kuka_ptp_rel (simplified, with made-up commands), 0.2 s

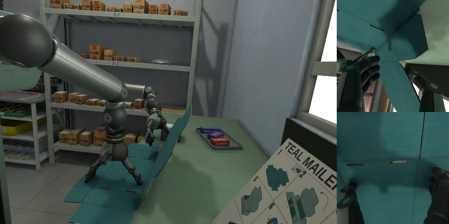R joints 89 17 -115 90 -65 -2 -17, 519 -77 807, 1 0 -100, -100 0 -1, 126, tips 0 -90 136, 23 88 138, 0 88 138, -23 88 137. L joints 41 39 -38 75 -59 13 -51, 647 134 892, 29 -82 -49, 91 40 -12, 58, tips 0 38 145, 23 -38 147, 0 -38 147, -23 -38 147. Torso joints 742. Base. Camera 737 -710 1218, -8 97 -23, 99 9 7

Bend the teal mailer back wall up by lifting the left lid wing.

R: PTP_REL {A1 0.01, A2 0.02, A3 0.01, A4 0.06, A5 0.00, A6 -0.03, A7 0.03}
R: SET_ring({ring_x 0.0, ring_y 1.1, ring_z 0.2})
L: PTP_REL {A1 5.17, A2 -3.99, A3 -3.87, A4 -10.25, A5 -1.69, A6 -1.12, A7 -0.04}
L: GRIP(57.6)
L: SET_thumb({thumb_x 0.0, thumb_y 1.8, thumb_z -0.7})
